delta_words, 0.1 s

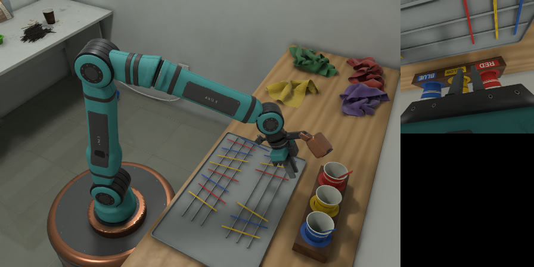R 315 887 788, 45 86 -24, 46 1 89, 19. Camera 977, 0 67 74, 100 0 0

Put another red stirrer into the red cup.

R left 5 down 39 away 30 tipaway 3 ccw 2 tipleft 6
